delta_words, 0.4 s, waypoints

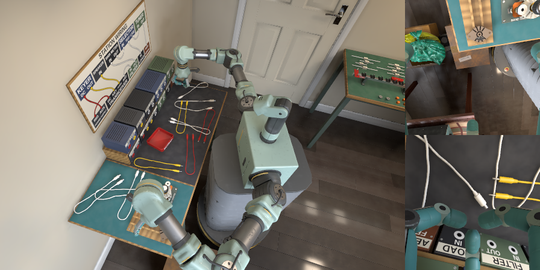R -66 1086 1110, 1 100 0, -44 0 -90, 16, tips 0 -16 130, 14 8 129, -14 8 129. L -112 880 226, 0 100 0, -6 0 100, 142, tips 0 82 147, 71 -41 147, -71 -41 147. Base. Camera 1190, 4 83 56, 100 -5 0

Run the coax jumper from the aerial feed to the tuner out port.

R left 7 down 7 near 1 ccw 8 open 8t500496502i504502503m496502503 L right 0 B500500500
